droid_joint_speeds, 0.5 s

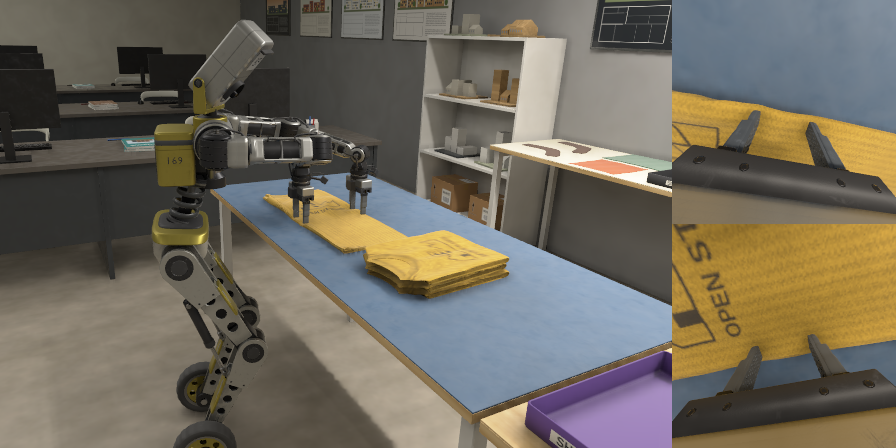R joints 89 -7 -108 87 -90 72 77, 343 106 20, 0 0 -100, 29 -96 0, 65. L joints 83 22 -100 57 -88 76 51, 572 173 20, 0 -1 -100, 28 -96 1, 64. Torso joints 377. Base. Camera 12 -1770 646, 23 92 -32, 97 -23 3

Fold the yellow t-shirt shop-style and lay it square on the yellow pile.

[-0.02, -0.02, -0.02, -0.03, 0.00, 0.00, 0.00, 0.48, -0.01, -0.01, 0.00, -0.02, -0.01, -0.01, -0.02, 0.49, -0.001, 0.000, 0.000, 0.000]
